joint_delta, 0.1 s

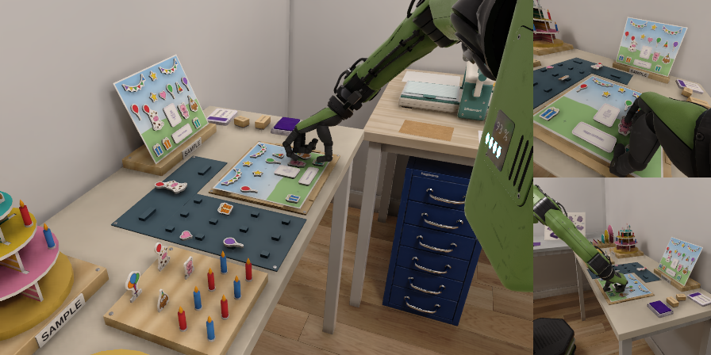R joints -52 79 53 45 105, 256 -633 13, 7 38 -92, 96 -26 -3, 27, tips 16 18 107, 16 77 109, 7 43 74, -10 40 66. Torso joints 705. Base. Camera 286 301 522, 6 -86 -51, -100 -7 -1

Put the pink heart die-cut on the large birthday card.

R496517471559475499t500500500i500500499m500500499r500500499 B500500500
